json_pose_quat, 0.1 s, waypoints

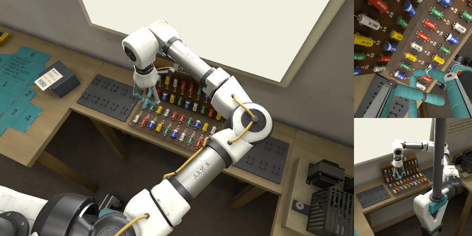R 531 -107 100, 1 1 -100, -99 16 0, 31, tips 0 53 154, 6 3 199, -6 3 199. Base. Camera 95 -334 873, 45 13 -88, 24 -97 -2
{"arm": {"position": [0.531, -0.107, 0.100], "rotation": [0.004, -0.647, 0.763, 0.001], "gripper": 0.031, "thumb": [0.000, 0.053, 0.154], "index": [0.006, 0.003, 0.199], "middle": [-0.006, 0.003, 0.199]}, "base": [0.000, 0.000, 0.000]}

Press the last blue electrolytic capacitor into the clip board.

{"arm": {"position": [0.476, -0.195, 0.126], "rotation": [0.001, -0.645, 0.764, 0.000], "gripper": 0.032, "index": [0.007, 0.003, 0.199], "middle": [-0.005, 0.002, 0.199]}}
